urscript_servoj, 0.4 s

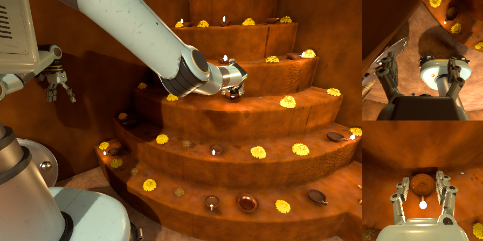R joints 31 36 55 -110 30 -52, 663 -563 370, 82 1 -57, 9 -99 12, 61. L joints 29 0 91 0 -115 0, 483 241 355, -13 0 -99, 0 -100 0, 104. Torso joints 197. Camera -237 -541 692, 85 22 -47, 23 -97 -5
servoj([0.5372, 0.6306, 0.9637, -1.9275, 0.5306, -0.9004]) # right
rq_move(105) # right
servoj([0.5059, 0.0015, 1.5926, 0.0032, -2.0124, 0.0000]) # left
rq_move(0) # left
set_torso([0.197])

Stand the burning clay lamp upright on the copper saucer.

servoj([0.3457, 0.7985, 1.1148, -1.5804, 0.6040, -1.0954]) # right
rq_move(114) # right
